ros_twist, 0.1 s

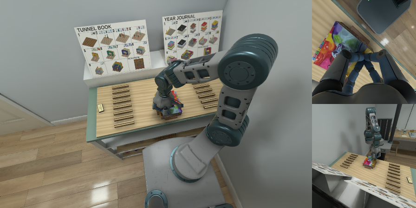R 363 48 88, 1 0 -100, 1 100 0, 6, tips 0 -12 154, 13 0 155, 0 13 155, -12 0 155. Base. Head -10 58. Camera 6 151 738, 52 -9 -85, -17 -99 0

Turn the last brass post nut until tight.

twist: {linear: {x: 0.003, y: -0.001, z: 0.004}, angular: {x: 0.01, y: 0.02, z: -1.14}}
gripper: {position: 0.000}
thumb: {thumb_x: 0.000, thumb_y: 0.000, thumb_z: 0.000}
index: {index_x: 0.000, index_y: 0.000, index_z: 0.000}
middle: {middle_x: 0.000, middle_y: 0.000, middle_z: 0.000}
ring: {ring_x: 0.000, ring_y: 0.000, ring_z: 0.000}
cmd_vel: {linear: {x: 0.000, y: 0.000}, angular: {z: 0.00}}
head: {pan: 0.00, tilt: 0.00}
